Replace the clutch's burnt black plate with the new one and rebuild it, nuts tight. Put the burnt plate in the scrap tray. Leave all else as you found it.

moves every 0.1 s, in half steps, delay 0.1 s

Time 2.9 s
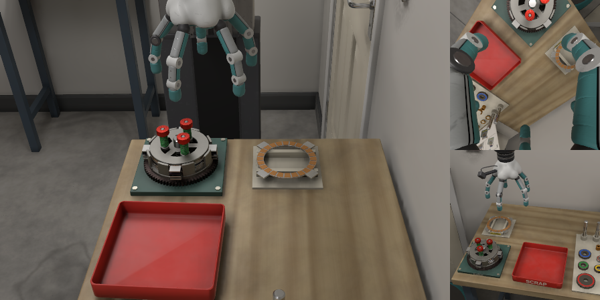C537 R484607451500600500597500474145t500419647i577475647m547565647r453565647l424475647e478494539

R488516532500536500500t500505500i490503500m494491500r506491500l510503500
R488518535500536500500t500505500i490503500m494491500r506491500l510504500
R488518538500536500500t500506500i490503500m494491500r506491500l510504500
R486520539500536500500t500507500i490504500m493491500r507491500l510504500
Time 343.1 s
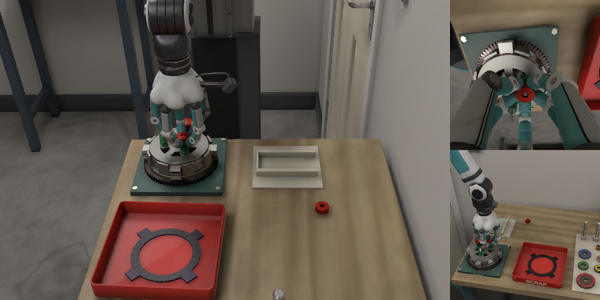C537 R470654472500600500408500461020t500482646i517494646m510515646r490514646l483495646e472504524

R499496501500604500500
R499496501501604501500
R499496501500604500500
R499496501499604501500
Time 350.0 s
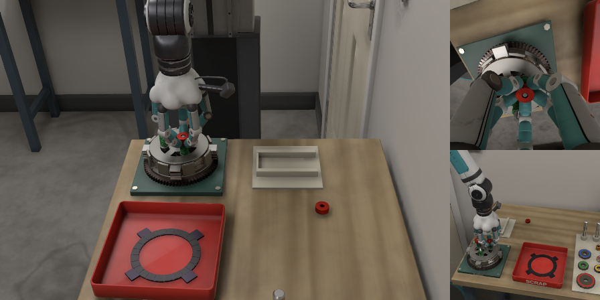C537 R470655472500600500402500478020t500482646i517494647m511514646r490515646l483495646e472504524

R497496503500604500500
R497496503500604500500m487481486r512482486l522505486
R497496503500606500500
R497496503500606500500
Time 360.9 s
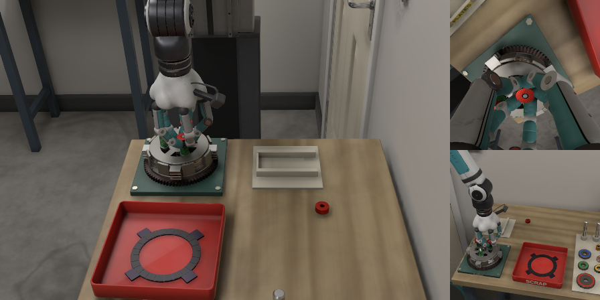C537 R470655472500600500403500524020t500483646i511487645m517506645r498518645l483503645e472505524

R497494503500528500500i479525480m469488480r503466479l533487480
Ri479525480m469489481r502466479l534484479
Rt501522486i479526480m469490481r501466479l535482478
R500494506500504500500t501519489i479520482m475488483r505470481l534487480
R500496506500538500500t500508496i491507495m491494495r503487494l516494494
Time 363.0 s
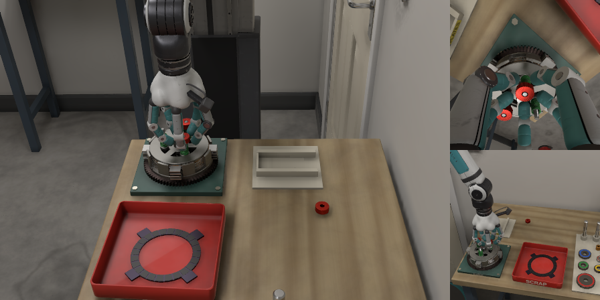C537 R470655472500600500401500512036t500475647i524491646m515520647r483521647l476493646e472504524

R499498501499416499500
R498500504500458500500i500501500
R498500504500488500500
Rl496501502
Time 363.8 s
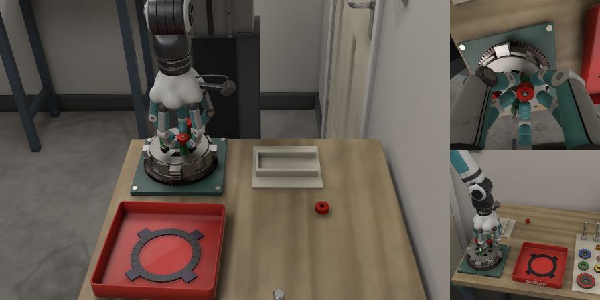C537 R470653472500600501408500461035t500475647i525492646m515520646r485521647l475493647e472503526

R522470491500468500500l500500499
R536480484500464500500l502500499
R548490479499462499500
R562502474499462499500
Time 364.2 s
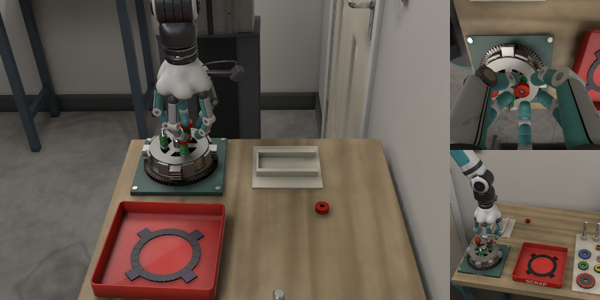C537 R476648469500600500420500440035t500475647i525492646m515520646r485521647l475492647e476502527

R577512466500462500500
R589518461500462500500
R592522459500462500500
R590524460499462499500
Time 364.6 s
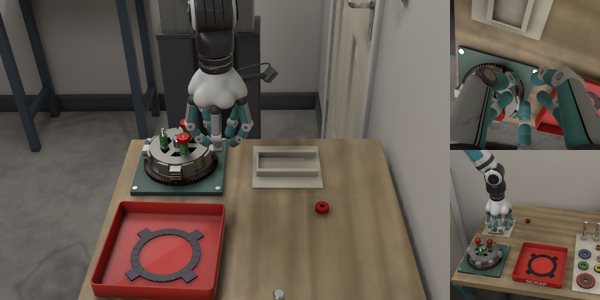C537 R494651461499600500441500419035t500475647i525492646m515520646r485521647l475492647e486508521

R589526461499462499500
R590524460499462499500
R590524460499462499500
R589524461499464499500
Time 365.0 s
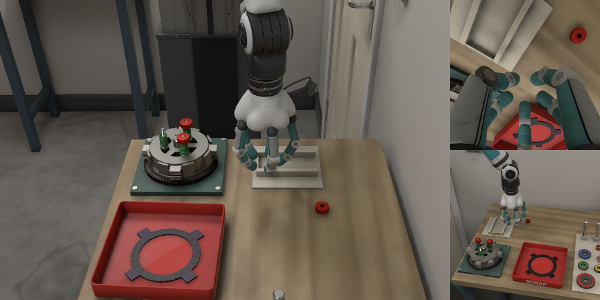C537 R512656452499600500464500407035t500475647i525492646m515520646r485521647l475492647e494516516

R587524463501464499500
R576520468499466499500
R554514476499472499500
R531506486499480499500
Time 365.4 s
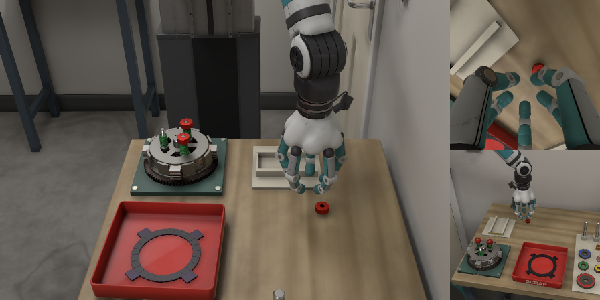C537 R532663443500600500493500400035t500475647i525492646m515520646r485521647l475492647e505529510

R512500495
hold
hold
hold
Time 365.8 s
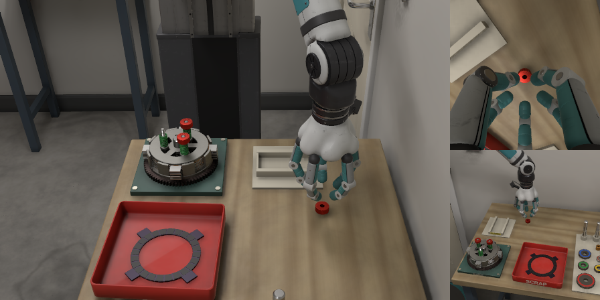C537 R535663441500600500499500400035t500475647i525492646m515520646r485521647l475492647e506530510

R497512503500490500500
R497528503500478500500
R499542501500472500500
R499544501500468500500
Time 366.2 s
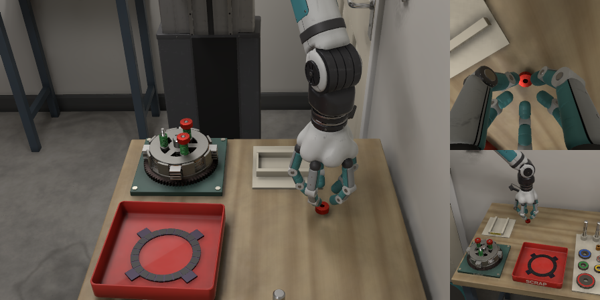C537 R535668442500600500510500401035t500475647i525492646m515520646r485521647l475492647e506532509

R497538503500470500500
R499528501499476499500t500502500i499500500m499499500r502498500l502500500
R499514501499486499500t500505500i495501500m497496500r504495500l505501500
Rt500505500
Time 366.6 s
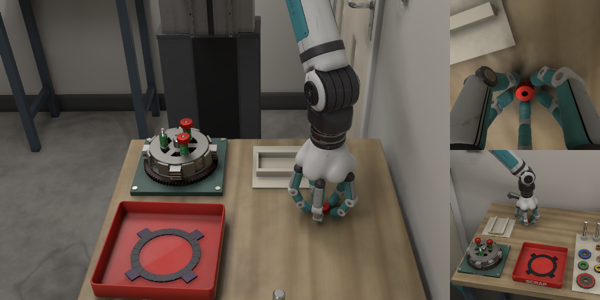C537 R535676441500600500531500405032t500477647i524492647m514520647r486519647l477492647e507539506

R498498504500498500500t500505500i495501500m497496500r504495500l505502500
Rt500505500i495502500m497496500r504495500l505502500
Rt500505500i495502500m497496500r504495500l505502500
Rt500500499i499500500m499500500r501499499l505502500
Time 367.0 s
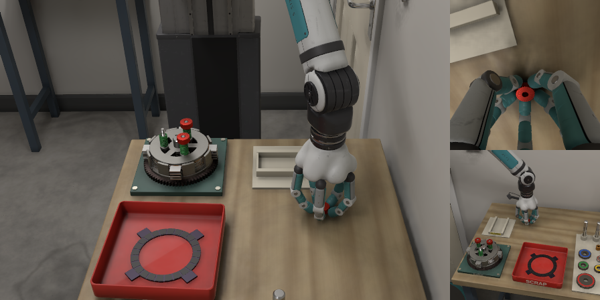C537 R535675441500600500532500405023t500481647i519494647m512516647r489516648l481494647e507539506

Rt500505497i494502497m496495497r505494496l505502497
Rt500511494i486505492m491488492r510487491l513504492
R497496503500498500500t500517491i479507486m486481486r514480485l520506486
R497480503500490500500t500517490i478507485m486481485r515479484l521507486
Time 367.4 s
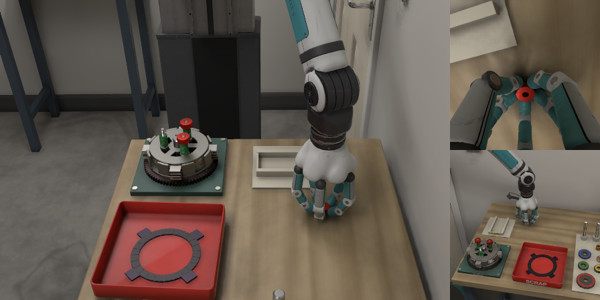C537 R535676441500600500532500405021t500482647i518494647m511515647r489515647l483495646e507539506

R497460503500482500500t500516491i478507486
R491452505500472500500i479507487r515480485
R481454509500464500500m486482486
R468462515500462500500
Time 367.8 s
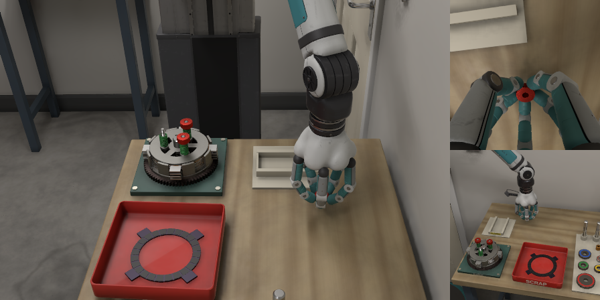C537 R534668442500600500548500412020t500483646i517494646m511515646r489514647l484495646e506534508

R458472522500462500500
R443476529500462500500
R430472535500462500500
R417468539500464500500
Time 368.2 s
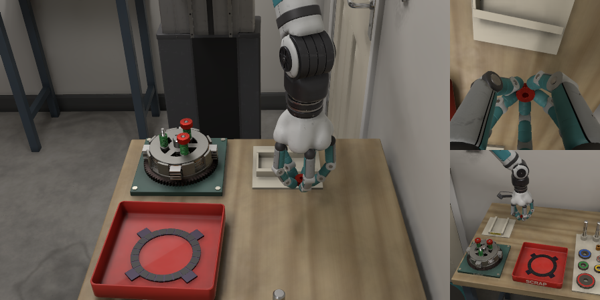C537 R523662447500600500571500430020t500483646i517494646m511515646r489514647l484495646e501525512

R411466544500464500500
R409466546501462501500
R408466544501462501500
R408466544500462500500
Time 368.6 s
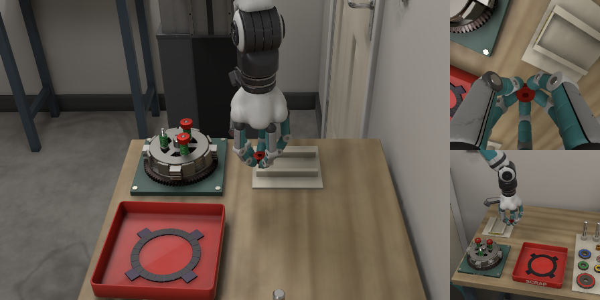C537 R502654458500600500590500456020t500483646i517494646m511515646r489514647l484495646e488510519

R408468547500462500500
R407472545501462501500
R407476545501462501500
R407484545501462501500m484483486r518482485
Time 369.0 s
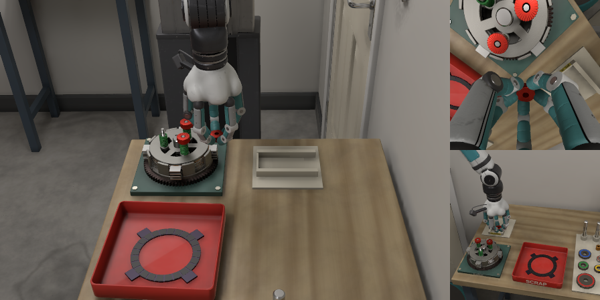C537 R484648467501600500598499480020t500483646i517494646m512514646r488513647l484494646e480504525

R411494544501462501500
R427500535500462500500
R446500527500462500500i480508487m483483486r519483485
R459500520500462503500
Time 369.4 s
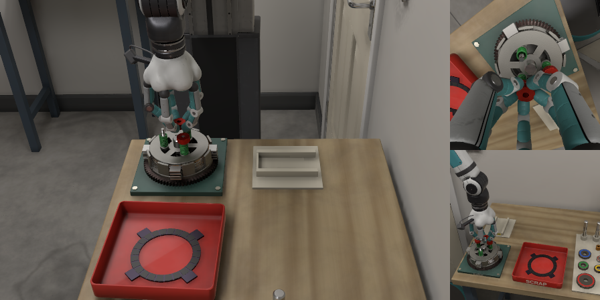C537 R465647476501600500599499513020t500483646i517494646m512514646r488513647l484494646e470499531

R468500518500462503500
R474504515500468500500l519508488
R477508513500476500500
R485506508500488500500t500514492m482484485r520483484
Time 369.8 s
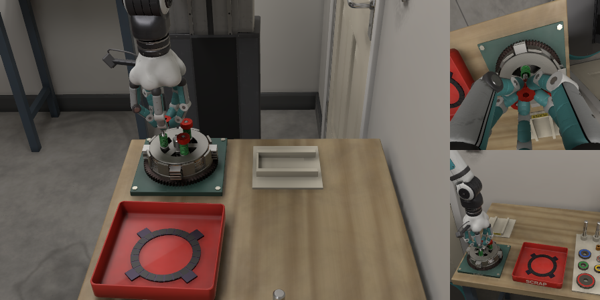C537 R459649479500600500593500536020t500484646i517494646m512515647r488514647l484495646e467499531

R496500504500496500500
hold
hold
R499500501500474500500
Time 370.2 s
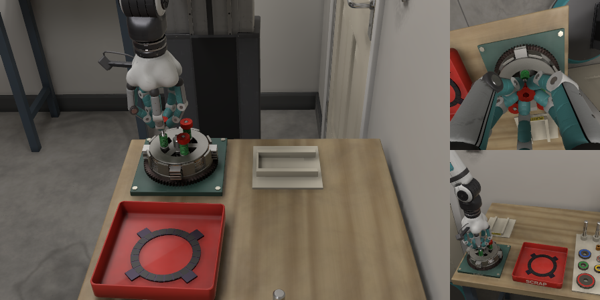C537 R459649479500600500593500538020t500484646i517494646m512515646r488514647l484495646e467499531

R499500501500448500500
R499504501500456500500
R500508500500474500500m481484485r521483484
R500510500500478500500
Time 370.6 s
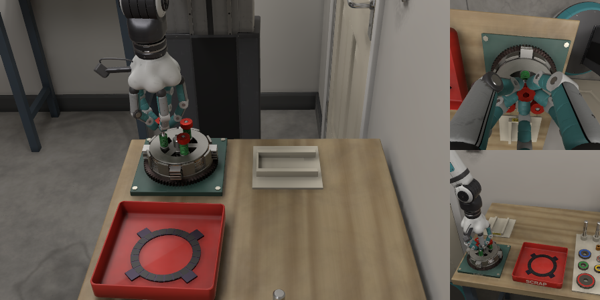C537 R459650479500600501577500564020t500484646i517494646m512515646r488514647l484495646e467500530

R499510501499474499500
R499510501499470499500
R499508501500472500500
R499506501499478501500
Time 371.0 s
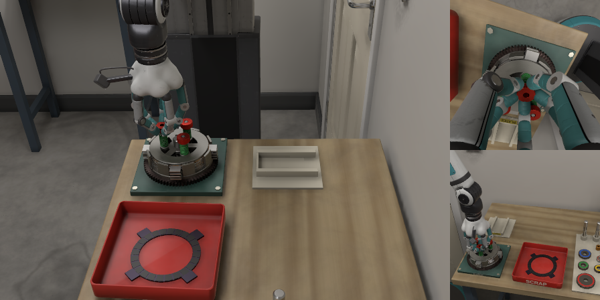C537 R459653479500600500562500579020t500484646i517494646m512515646r489514647l484495646e467501528

R500506503499482501500t500513493m480484485l518507489
R500504503500490500500
Rr522484483
hold
